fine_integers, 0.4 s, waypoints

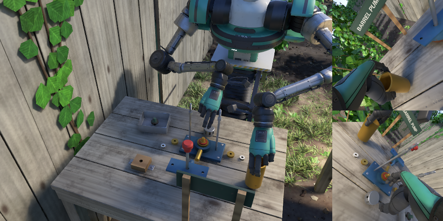R 411 -57 88, 0 -19 -98, 100 1 0, 58, tips 15 10 124, 24 83 125, 6 83 125, -10 41 66, -22 39 60. L 607 156 107, -1 19 -98, -100 0 1, 49, tips 15 -13 124, 24 -78 126, 7 -77 125, -11 -43 56, -22 -41 51. Base. Camera 1279 115 833, -72 -30 -62, -36 93 -3
41065,-5725,8796,21035,21326,-2050,5757,1452,1048,12434,2352,8283,12512,608,8327,12514,-991,4057,6639,-2151,3873,5980,60734,15589,10675,-21315,21237,2137,4906,1500,-1330,12428,2406,-7752,12572,699,-7721,12517,-1051,-4309,5617,-2201,-4150,5068,0,0,0

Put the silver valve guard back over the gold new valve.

39751,-5708,6164,21053,21333,-2127,5714,1459,1049,12436,2350,8304,12513,604,8341,12513,-996,4062,6584,-2128,3867,5984,60706,15562,10936,-21312,21231,2128,3434,1696,-4925,11437,2214,-5981,12229,596,-5880,11868,-1072,-4334,5610,-2147,-4110,5087,-8,-4,0
